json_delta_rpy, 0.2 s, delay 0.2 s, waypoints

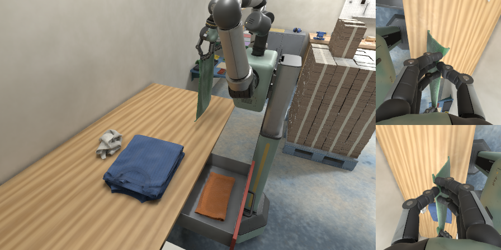R 315 -93 1313, 21 0 -98, -98 -2 -21, 1, tips 0 -7 144, 23 2 144, 0 12 148, -23 3 144. L 313 108 1311, 20 1 -98, 98 2 20, 0, tips 0 5 143, 23 -1 144, 0 -13 148, -23 0 144. Base. Camera -59 1190 1635, 32 -77 -55, -92 -40 3

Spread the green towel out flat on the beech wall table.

{"right": {"position": {"x": 22.3, "y": -1.2, "z": 0.0}, "rotation": {"roll": 0.0, "pitch": -0.4, "yaw": 0.0}, "grip": 0.00, "thumb": {"thumb_x": 0.0, "thumb_y": 8.8, "thumb_z": -4.4}, "index": {"index_x": 0.0, "index_y": 0.0, "index_z": -0.1}, "middle": {"middle_x": 0.0, "middle_y": -10.8, "middle_z": -3.6}, "ring": {"ring_x": 0.0, "ring_y": 1.2, "ring_z": 0.5}}, "left": {"position": {"x": 22.3, "y": -1.2, "z": 0.0}, "rotation": {"roll": 0.2, "pitch": -0.5, "yaw": -0.1}, "thumb": {"thumb_x": 0.0, "thumb_y": -7.8, "thumb_z": -4.2}, "index": {"index_x": 0.0, "index_y": -0.1, "index_z": 0.0}, "middle": {"middle_x": 0.0, "middle_y": 11.5, "middle_z": -4.7}, "ring": {"ring_x": 0.0, "ring_y": -0.4, "ring_z": -0.3}}, "base": {"forward": -0.4, "left": -0.1, "turn_left": 0.0}}
